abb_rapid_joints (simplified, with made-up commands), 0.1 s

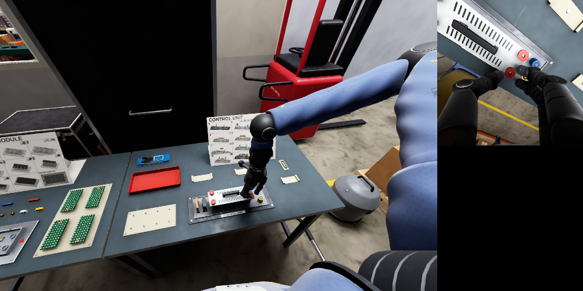R joints 104 48 -123 138 -68 -10 -126, 494 -249 119, 0 -1 -100, 51 -86 1, 21, tips 0 -23 176, 15 21 178, -15 21 178. Torso joints 813. Base. Head -12 43. Camera 137 -24 784, 71 -14 -68, -20 -98 0
MoveAbsJ [104.1,48.0,-123.4,137.6,-68.3,-10.1,-126.0], v10, fine, tool0;
g_MoveTo 21.3;
Set_thumb [0.0,-22.5,176.2];
Set_index [15.2,21.3,177.7];
Set_middle [-15.2,21.3,177.8];
Set_torso [812.9];
Set_base [0.0,0.0,0.0];
Set_head [-11.5,42.9];

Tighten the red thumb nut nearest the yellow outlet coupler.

MoveAbsJ [103.6,47.8,-123.5,137.4,-68.2,-10.6,-125.9], v30, fine, tool0;
g_MoveTo 20.9;
Set_thumb [0.0,-22.6,176.2];
Set_index [15.2,20.9,177.8];
Set_middle [-15.2,20.4,177.9];
Set_head [-11.7,43.0];
